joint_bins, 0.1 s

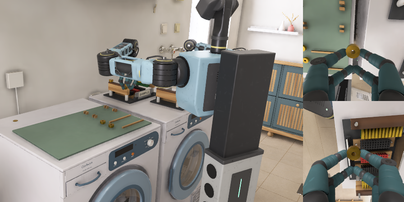R joints 86 44 -79 85 -93 99 -162, 535 -231 998, -1 0 -100, 92 39 0, 20, tips 19 -18 130, 19 19 131, -19 5 126, -19 -6 126. L joints 88 31 -80 80 -94 98 -17, 545 147 999, 0 0 -100, 42 -91 0, 21, tips 19 17 131, 19 -20 131, -19 -6 127, -19 6 127. Torso joints 696. Base. Camera -836 822 1420, 82 -49 -30, -49 -87 6

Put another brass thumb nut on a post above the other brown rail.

128 128 128 128 128 128 127 12 128 128 128 128 128 128 128 128 128 128 128 128 128 116 128 122 127 128 148 13 128 128 128 128 128 128 128 128 128 128 128 128 128 128 128 128
